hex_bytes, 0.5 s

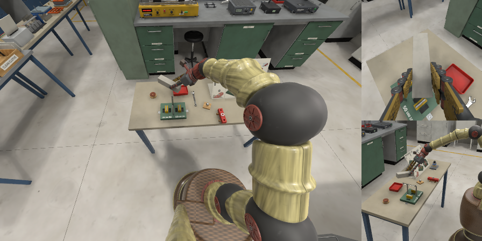R -42 545 598, -60 70 38, 53 -1 85, 39. Base. Camera 1557, 0 86 51, 100 0 0

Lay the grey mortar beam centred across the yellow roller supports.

75676073FB357444A6CA8800800800
